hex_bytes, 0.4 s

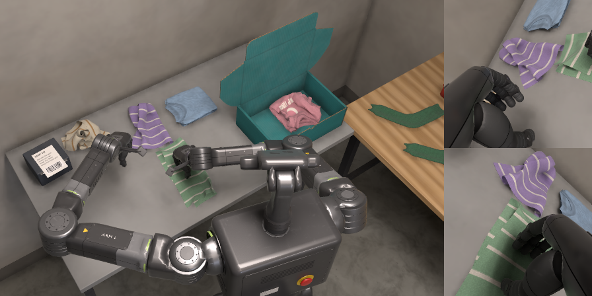R -87 1543 1058, -1 100 3, -50 -3 87, 44, tips 15 17 125, 21 76 126, 4 76 125, -13 77 121, -28 79 109. L -271 1432 1029, 0 100 4, -10 4 -99, 42, tips 15 -19 125, 21 -75 125, 4 -75 125, -13 -76 122, -27 -77 110. Base. Camera 1560, 3 80 60, 100 -3 0

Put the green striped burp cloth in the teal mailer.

7FA7F782E8008008008B780F80C7FD800800800800800800800800800800800800800800800800800800909800800800800800800800800800800800800800800800800800800
